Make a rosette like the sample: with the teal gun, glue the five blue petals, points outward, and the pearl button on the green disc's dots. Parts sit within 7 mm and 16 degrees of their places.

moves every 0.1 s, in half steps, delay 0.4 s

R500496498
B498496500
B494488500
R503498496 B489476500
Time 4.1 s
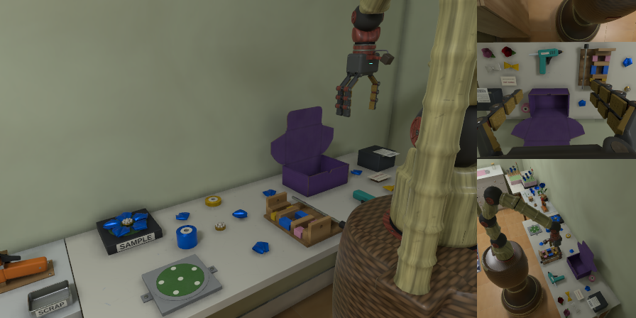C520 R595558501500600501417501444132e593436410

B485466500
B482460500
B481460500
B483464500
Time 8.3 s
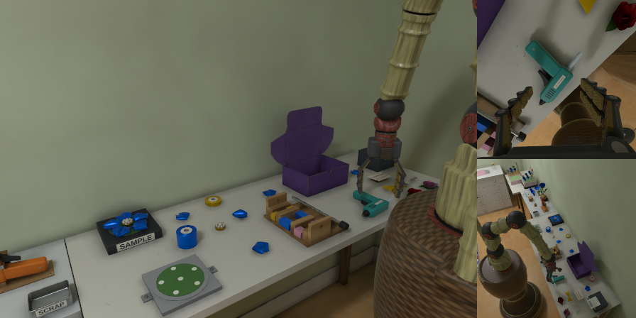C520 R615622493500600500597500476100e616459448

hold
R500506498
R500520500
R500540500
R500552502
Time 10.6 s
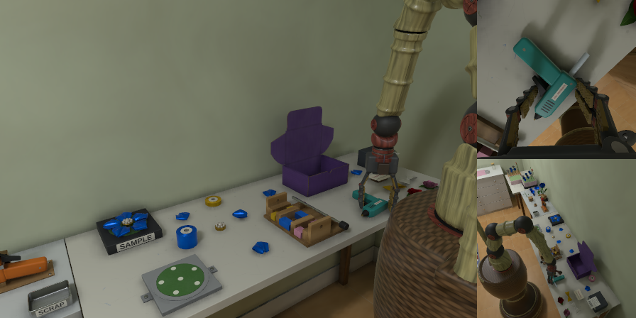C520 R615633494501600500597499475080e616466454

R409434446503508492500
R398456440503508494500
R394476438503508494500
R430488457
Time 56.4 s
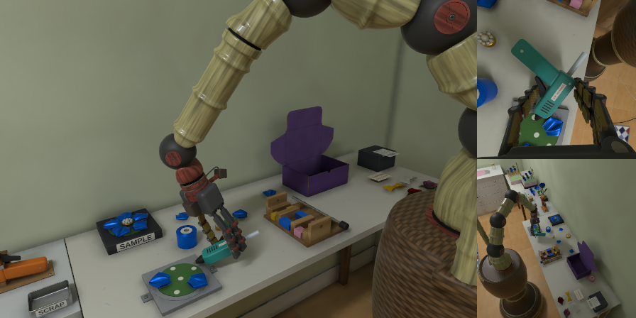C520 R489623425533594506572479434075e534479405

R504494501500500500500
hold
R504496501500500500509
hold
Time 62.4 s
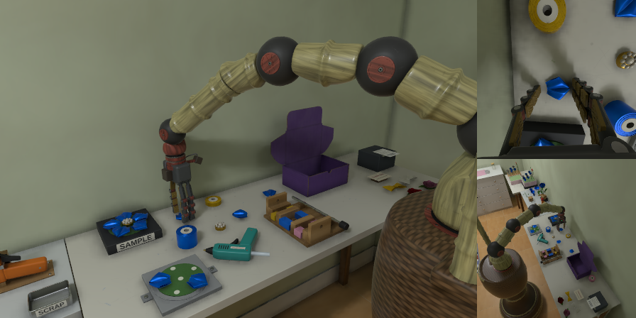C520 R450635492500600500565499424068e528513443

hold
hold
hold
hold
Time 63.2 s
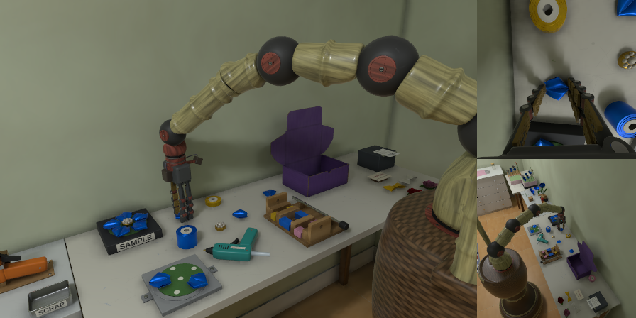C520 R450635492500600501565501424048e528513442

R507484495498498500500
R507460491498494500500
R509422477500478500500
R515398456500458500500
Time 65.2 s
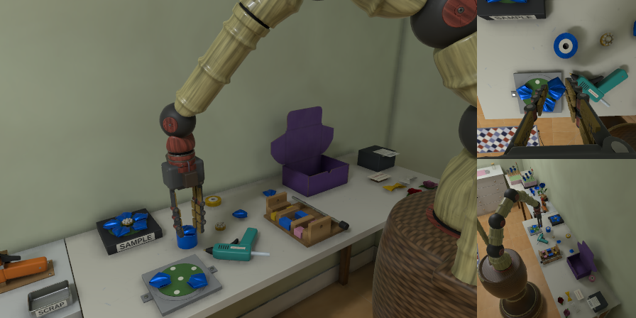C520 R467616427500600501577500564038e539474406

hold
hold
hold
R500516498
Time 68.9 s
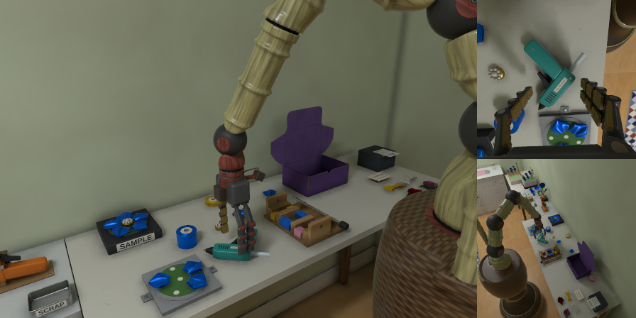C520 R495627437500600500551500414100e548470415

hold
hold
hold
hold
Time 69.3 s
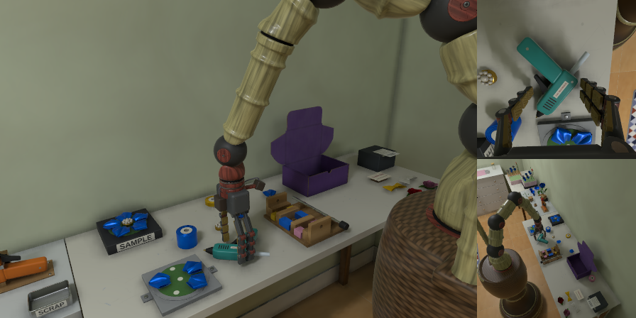C520 R495635437500600500550500413093e544476417

hold
hold
R500474498500500500500
R495454495501496496500
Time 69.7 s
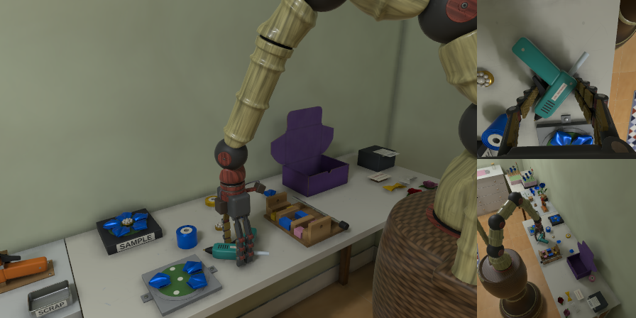C520 R495635437500600500550500413079e544476417

R465436479499480482500
R437434460497464463500
R412436452501456456500
R414446453504458458500
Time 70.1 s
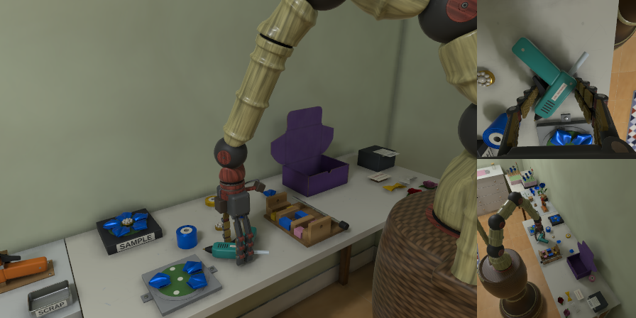C520 R495632437501600500550500414079e545473416

R441470465504468470500
R469492479502482484500
R493502493501492494500
R500498498
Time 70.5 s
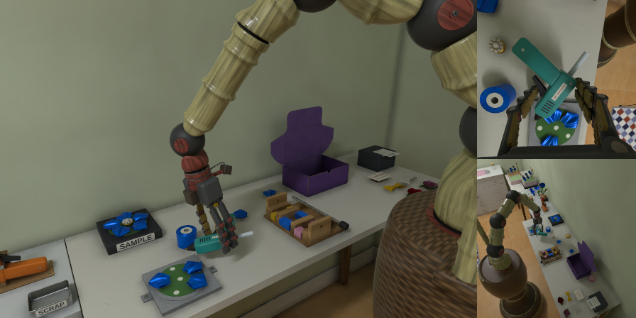C520 R480620429527596503569483430078e533479408

hold
hold
hold
hold
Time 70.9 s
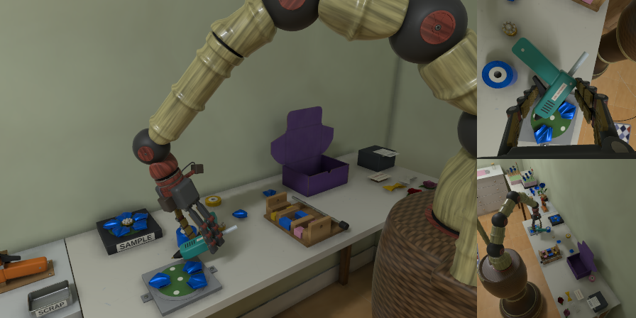C520 R475620426534594507573479435078e529484405

R504506501500500500490
R504514501
R504514501
hold
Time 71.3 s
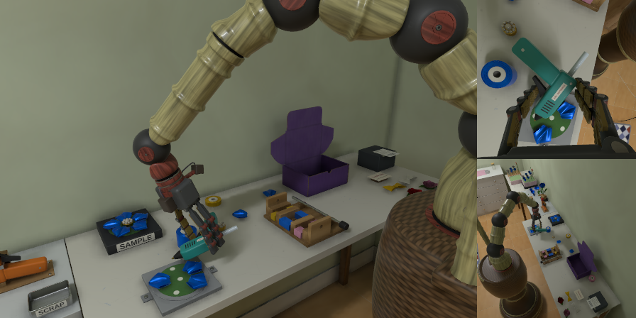C520 R475620426534594507573479435078e529484405

hold
hold
R504494501500500502493
R502494500500500500504
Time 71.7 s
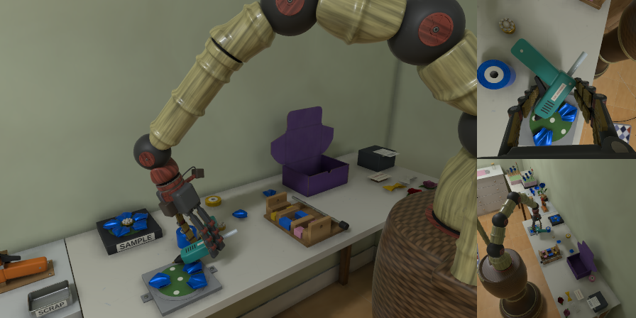C520 R475623426534594507573478435075e527486405

hold
hold
R502496498
R504496499502500502509
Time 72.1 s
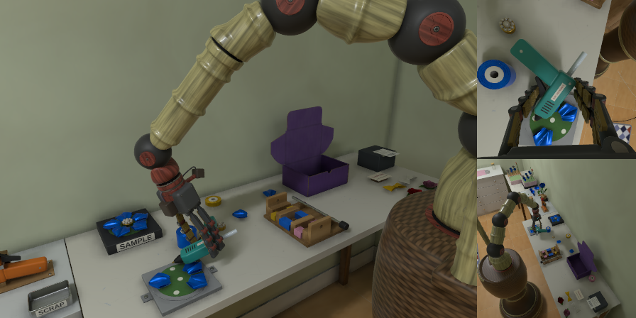C520 R476623426534594507573478436075e528486405

hold
hold
hold
R508480503500502502500
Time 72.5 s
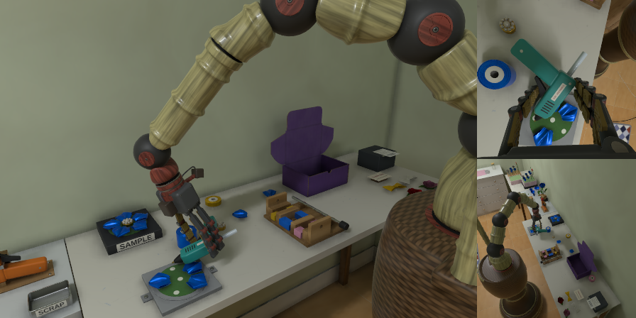C520 R475623426534594507573478435079e528486405

R519474509499508508500
R549494523497524522500
R579528538497538536500
R596548549497544544500
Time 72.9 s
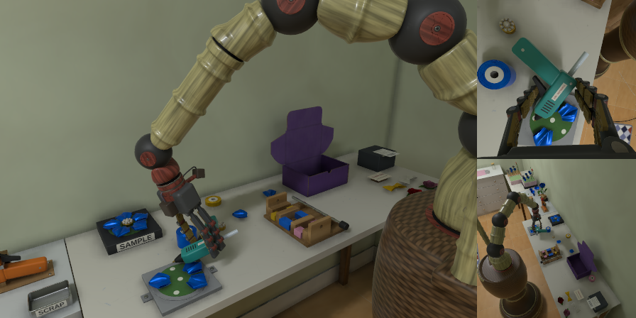C520 R476622426533594507573479435078e528485405

R588548547502542543500
R558546529502528527500
R525542510502512510521
R502528498
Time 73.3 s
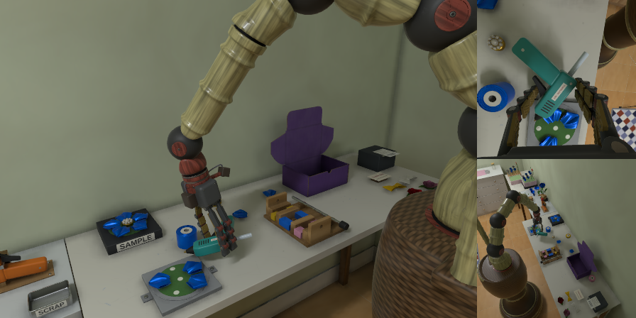C520 R491628434509600499558495419079e541475412

R500512498
R502498500500500500500
hold
hold
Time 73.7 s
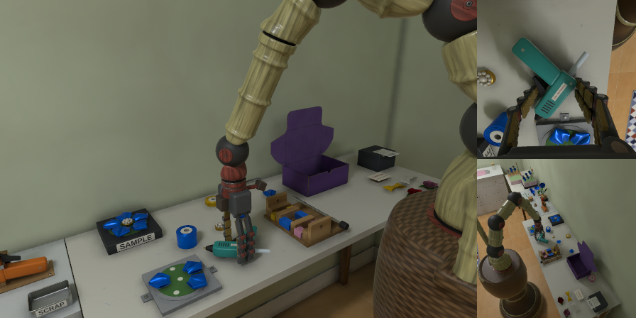C520 R496635437500600500550500414079e544476416

hold
hold
hold
hold
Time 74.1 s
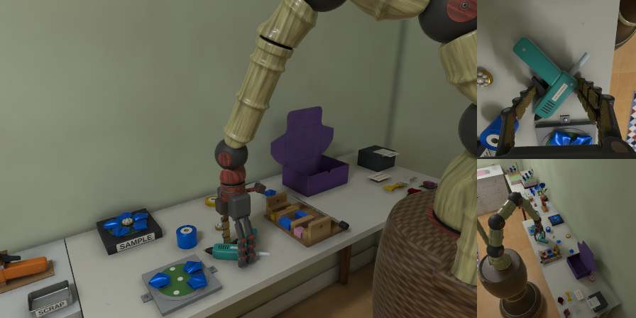C520 R496636437500600500550500414098e544476417

R504474501500502500500
R501452506500508500460
R495436534500534500500
R493438564500566500500
R489442589500590500500
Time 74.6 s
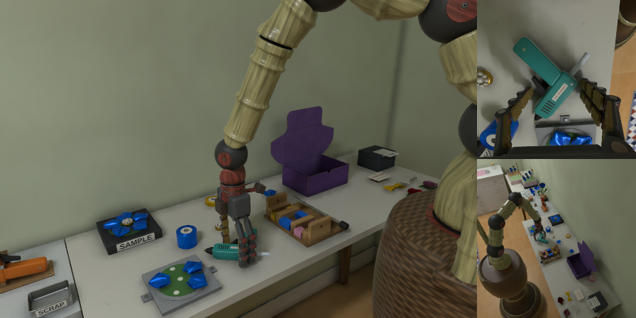C520 R496636437500600500550500414100e545475416

R490450598502598500500
R497458601502602498500
R505460600502602498500
R513464601502602498500
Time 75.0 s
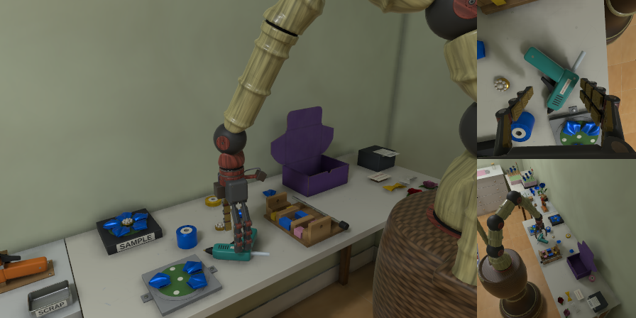C520 R494624445500600500522500402093e550470420

R519470602502602500500
R525476603502604500500
R529478603502604500500
R535484602500604498500
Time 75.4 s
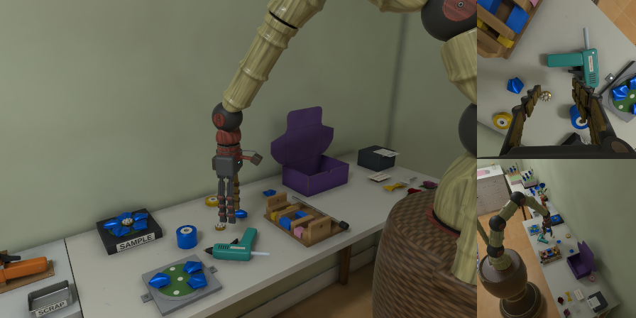C520 R494616465500600500453500412060e554469429

R538490601500602498500
R542496597502602498500
R547504592502602498500
R552514587502604498500
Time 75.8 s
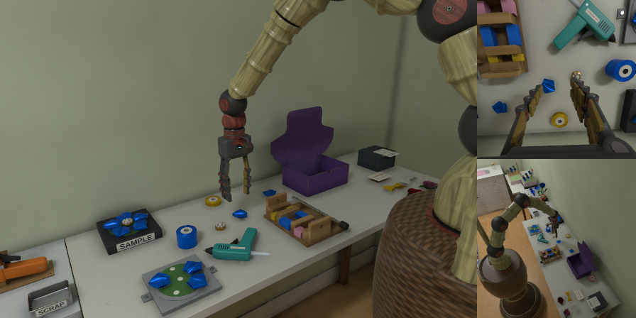C520 R499612486500600500407500465060e558471439

R552520585502604500500
R557530579504602501500
R560534576502602498500
R561540568502598498500
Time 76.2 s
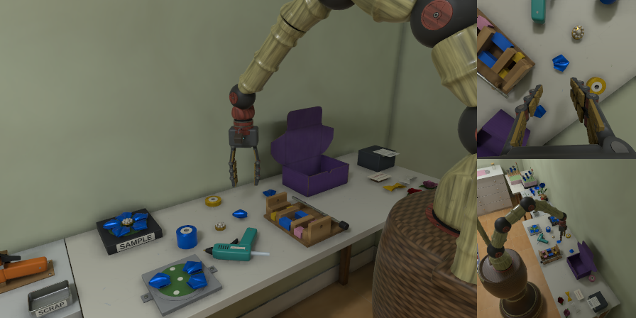C520 R507612506500600499406501535060e562475449

R556540561502588498500
R544534543502568500500
R532522529502546500500
R516508513502524500500
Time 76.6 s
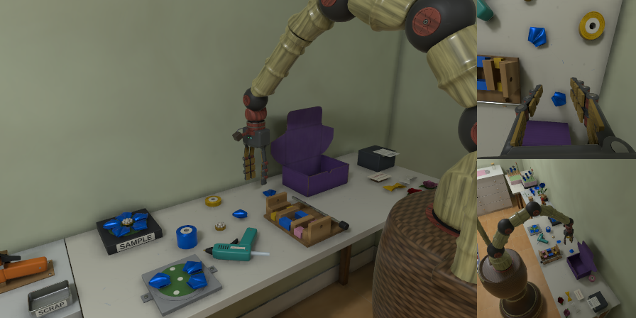C520 R520620524500600499459501591060e566482459

hold
R500496498
hold
hold
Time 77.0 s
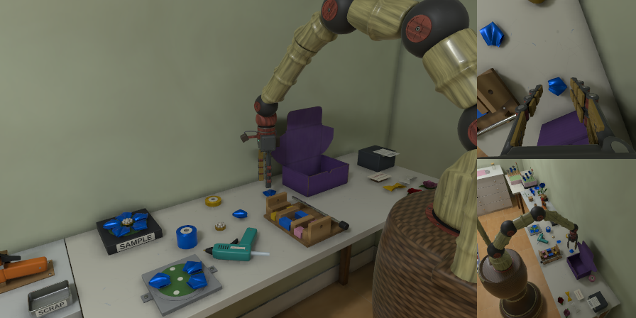C520 R526625531500600499493501600060e569487464

R507518497500496500500
R509540495500490500500
R509550495
R502538500
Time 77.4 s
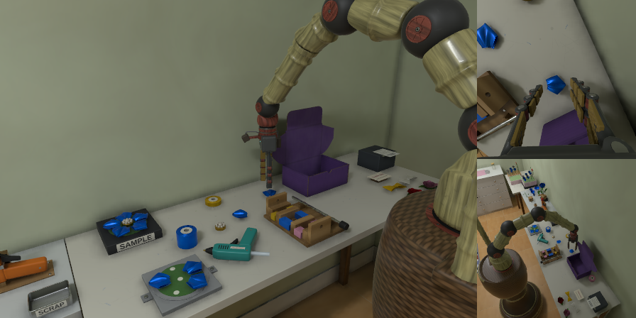C520 R526625531500600500495500600060e569487464

R502522498
R502510498502500500477
R502504498
hold
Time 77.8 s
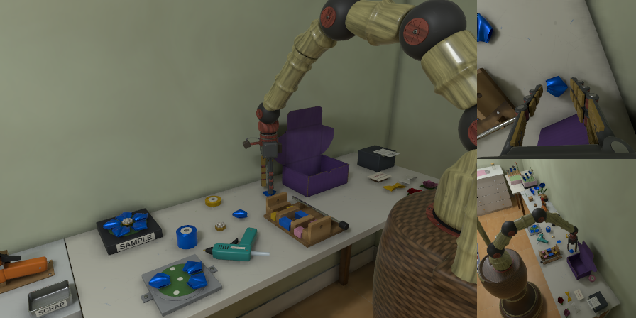C520 R527633531500600499490501600060e567492466

hold
hold
hold
hold
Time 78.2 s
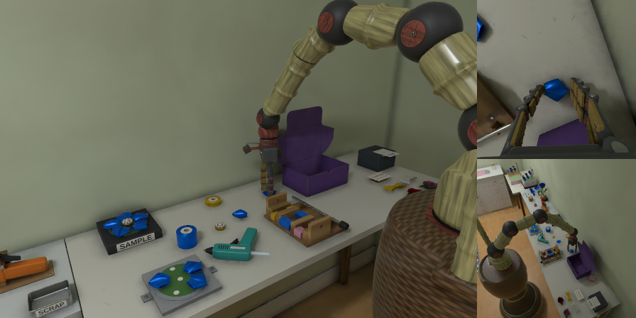C520 R527636531500600501491499600059e567493467

hold
hold
hold
hold
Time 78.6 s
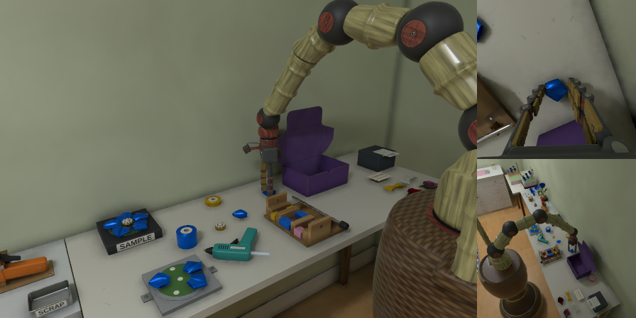C520 R527635531500600501491499600047e567493467

hold
hold
R501480492
R496456485498498500500
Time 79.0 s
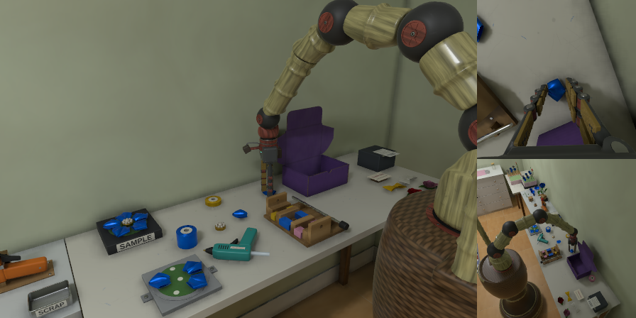C520 R527635531500600501491499600039e567493467

R477430462500494500500
R458420431500492500500
R443418407500488500500
R436420399498488500500
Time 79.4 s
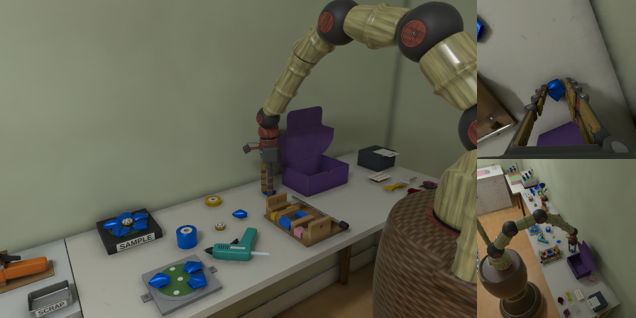C520 R527632530500600500490500600038e567490465

R433428395498488500500
R431434393498488500500
R430442388498486500500
R428446386498486500500
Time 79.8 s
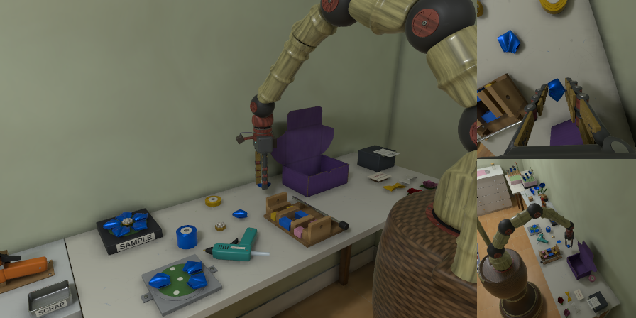C520 R518619516500600501484499599038e565477452

R428452386498488500500
R428456384498488502500
R426462384498486502500
R427470382498486500500
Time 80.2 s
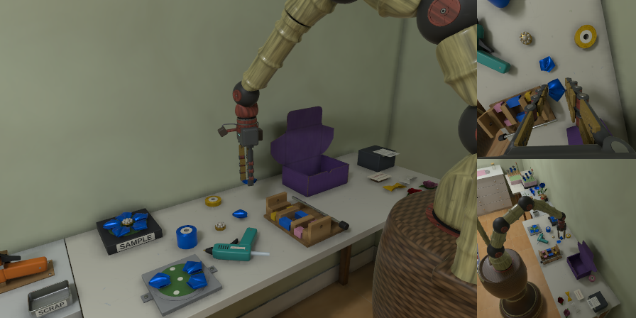C520 R504607495500600501475499597038e561468438

R425488382498486500500
R425506380498486502500
R427526382498486502500
R428540386500486502500
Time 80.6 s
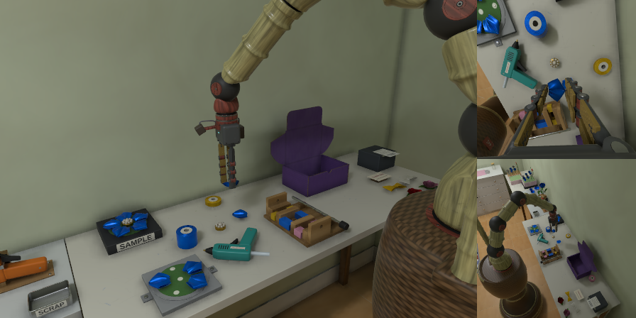C520 R487598468500600501466499594038e556463425

R431558393500486502500
R437570396498486502500
R443578407498488502500
R450578418498488502500
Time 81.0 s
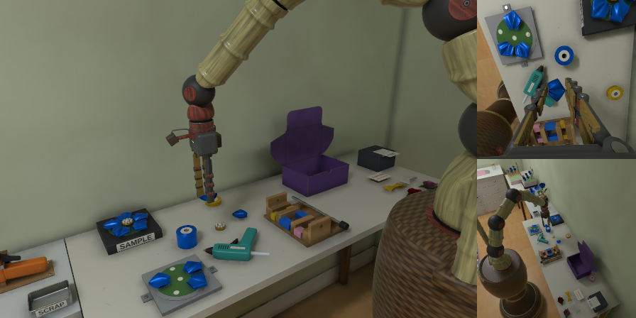C520 R473601448501600500458500591038e547467414

R464566440500492502500
R478546460500494502500
R491520480
hold
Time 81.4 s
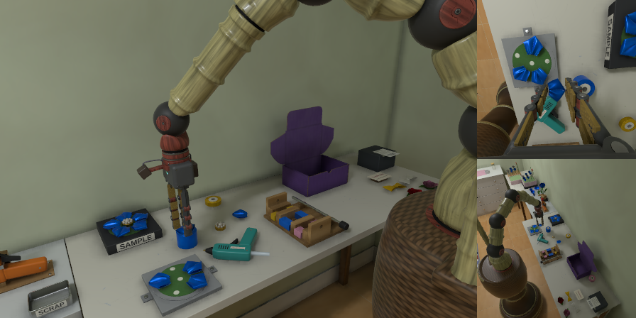C520 R460616428501600500450500586038e535478407

R502496500
hold
Re481506505
hold
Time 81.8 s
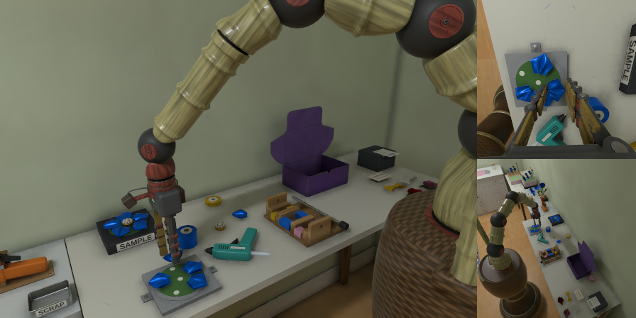C520 R455624421501600500446500584038e531483404

hold
hold
R500514498
R498534498
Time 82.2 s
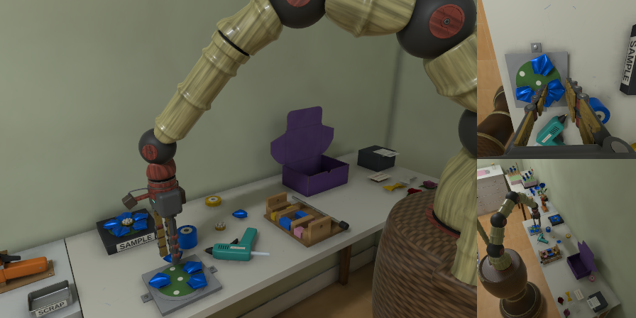C520 R455624421500600500446500584038e530483405

R500542498
R500530500500500500518
R502512498
R502500498
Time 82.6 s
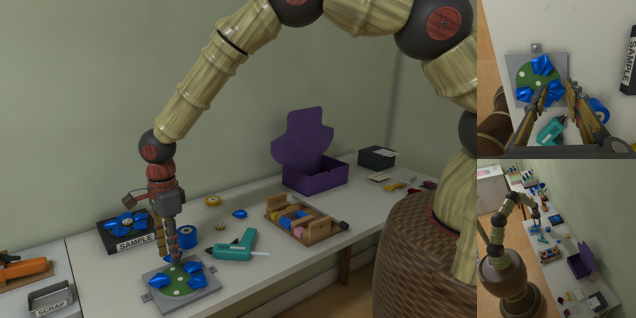C520 R455626421500600500447500584038e529485405

hold
hold
hold
R504498501
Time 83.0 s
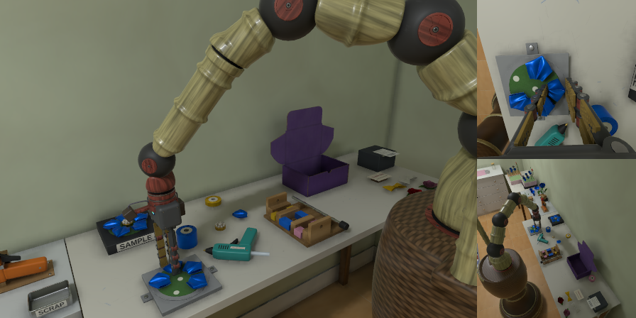C520 R455632421501600500447500584038e527488405

hold
hold
hold
R504474501500494500540
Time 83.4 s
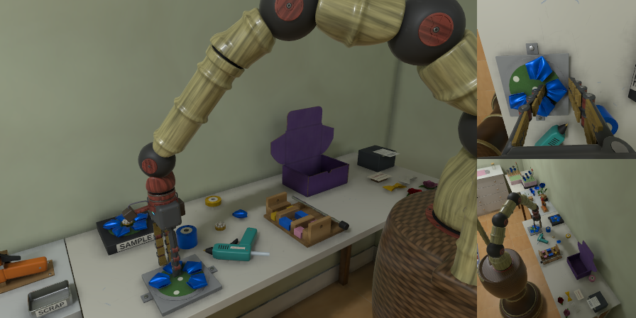C520 R454632420500600500447500584056e527488405

R510454501500484500540
R521446507500454502540
R538462514500424502540
R546474519500402500540
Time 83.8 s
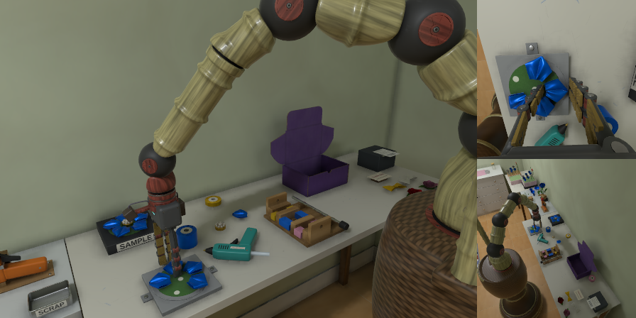C520 R455631421501600500446501584056e527488405

R547478521498394500537
R550482520498392500500
R552486520498392500500
R554490520500390500500
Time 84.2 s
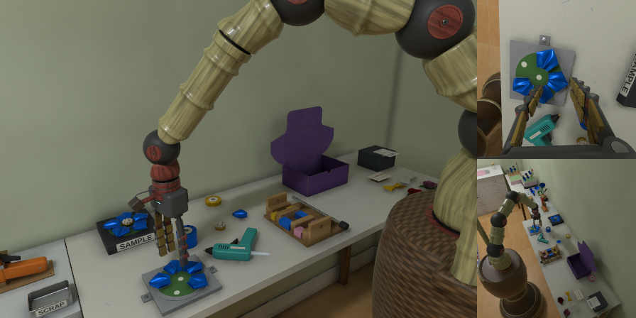C520 R460624423499600500419499559067e533480406

R552492520500390500500
R554498520500392500500
R553498522500392500500
R554502520500392500500
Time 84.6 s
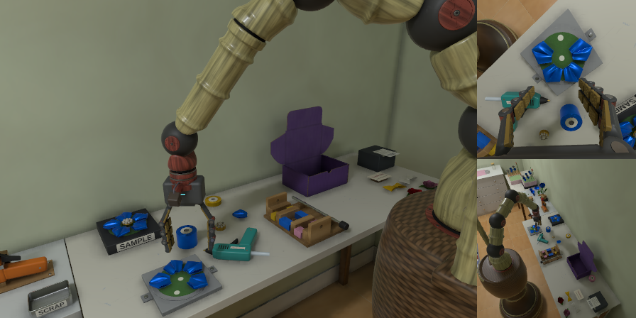C520 R469621427500600499401500488100e539474408

R554504520500392500500
R552508520500392500500
R548508519500392500500
R548512517500396500500
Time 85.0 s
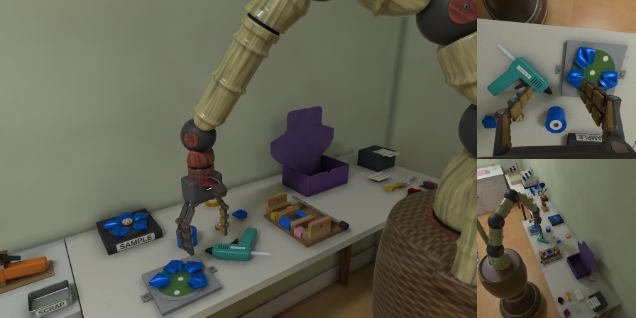C520 R479621431499600500436499423101e544471411

R544514517500406500500
R534512513500426500500
R523508509500450500500
R512502504500474500500
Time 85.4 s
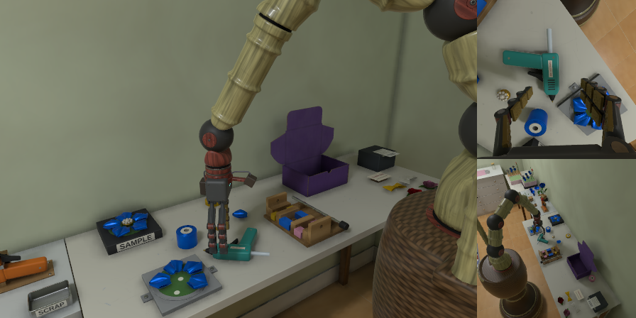C520 R489623435500600500506500400100e547470413

hold
hold
hold
R504516499
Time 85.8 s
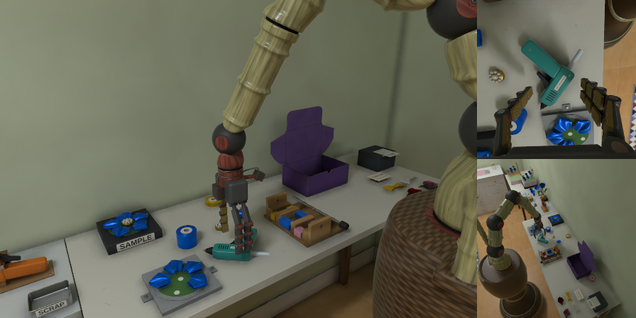C520 R495626437500600500550500413100e548470415

R505536497500502500474
R505546497
R500536498
R502518500
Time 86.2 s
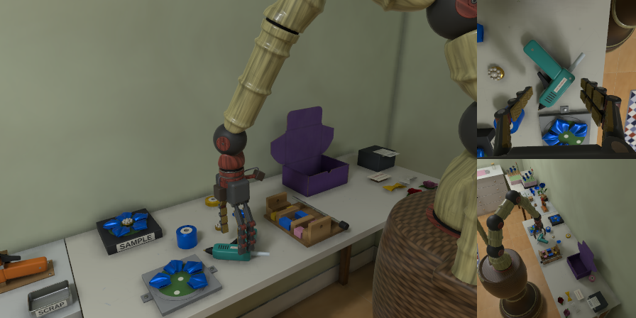C520 R495627437500600500551500414101e548470415

Re481504503
hold
hold
hold
